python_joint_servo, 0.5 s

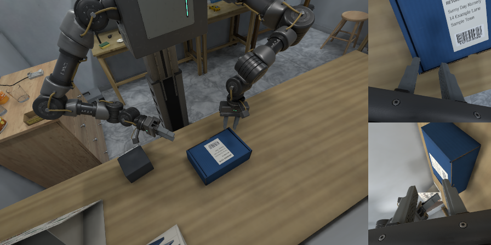R joints 7 54 -79 120 37 -9 130, 381 -183 150, 77 57 -28, -34 0 -94, 40. L joints 72 17 -99 100 -67 -22 138, 461 67 129, 8 -17 -98, -51 -86 11, 32. Torso joints 873. Base. Camera 834 -292 762, -61 24 -76, 48 87 -11
right.servo_j([0.129, 0.944, -1.383, 2.086, 0.647, -0.165, 2.264])
right.gripper.move(0.040)
left.servo_j([1.256, 0.304, -1.729, 1.742, -1.174, -0.392, 2.402])
left.gripper.move(0.032)
torso.move(0.873)
base.move(0.000, 0.000, 0.000)

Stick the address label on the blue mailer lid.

right.servo_j([0.129, 0.944, -1.383, 2.086, 0.647, -0.166, 2.264])
left.servo_j([1.289, 0.613, -1.773, 1.913, -1.191, -0.426, 2.291])
left.gripper.move(0.050)
